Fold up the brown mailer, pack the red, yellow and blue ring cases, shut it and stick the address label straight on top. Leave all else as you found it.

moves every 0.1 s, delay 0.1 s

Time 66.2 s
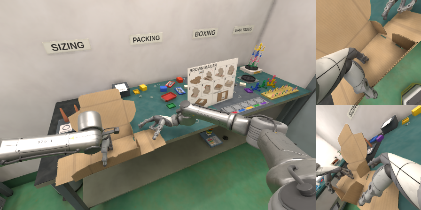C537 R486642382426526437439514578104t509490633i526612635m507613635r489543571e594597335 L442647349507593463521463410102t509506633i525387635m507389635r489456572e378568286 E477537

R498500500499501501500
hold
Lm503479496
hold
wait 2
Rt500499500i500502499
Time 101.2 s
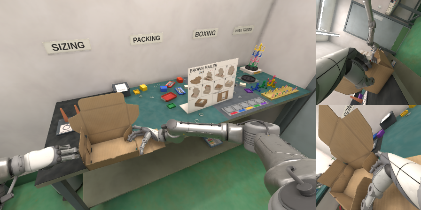C537 R467648369417524450452514586104t506461614i524644611m507587635r493586631e592599335 L412633339532574559414549486031t515473634i526425635m506426635r489457571e350573233 E477537

L516495513481496503500
Rr493511501 L516496512481497505500
L517498511481497506500
Rr493508502 L517500512481497507500
Rr493507502 L516503511482498509500i500493502m501499500
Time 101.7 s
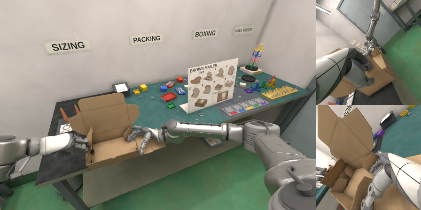C537 R467648369417524450452514586104t506461614i524645610m507587635r493587630e592599335 L419631344525591532413536465028t515473634i525431634m506426635r489457571e353555251 E477537

Rr493506502 L515505509483499512500i500491502
Rr493506502 L513507507485499514500i500490502
L510510505486499514500i501491502e538463545
Rr493507502 L505517503490499510500i501491502e530481534
Rr493507501 L502523501495500506500i501491502
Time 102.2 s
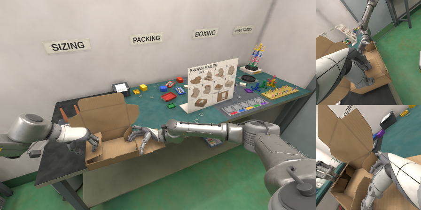C537 R467648369417524450451514586104t506461614i524644611m507586635r493586632e592599335 L424634346505600505411507456029t515473634i525428635m507426635r489457571e368534274 E477537

Rr493508500 L499525500498500504500
Rr493508499 L498525501498500503500i500503500m499498502
Rr493508499 L499524501i500505499m499497502
Rr493507499 L498526501498500502500t501490498i500507498m499501502r500500499
Rr493505499 L497524500t501488498i499505498r500500497
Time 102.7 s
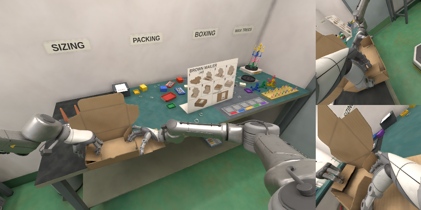C537 R466648369417524449451514586104t506461614i524645610m507587635r493587631e591600336 L424641348498600500411499455037t514478635i526423636m507427632r489457571e372535281 E477537

Rr493503500 Lt501487498
Rr493501501 Lt502486498r500500497
Rr493500503 Lt502486498
Rr494498503 Lt502486498i500503500
Rr494497503 Lt502486498
